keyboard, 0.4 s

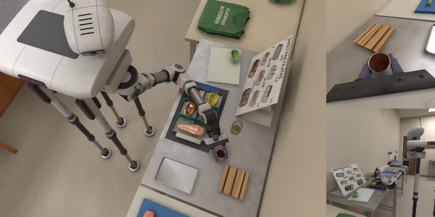R 193 1333 358, 26 54 -80, -95 -1 -31, 44. Base. Camera 1361, -7 90 44, 100 8 0

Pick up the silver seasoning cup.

> r5 s1 x10
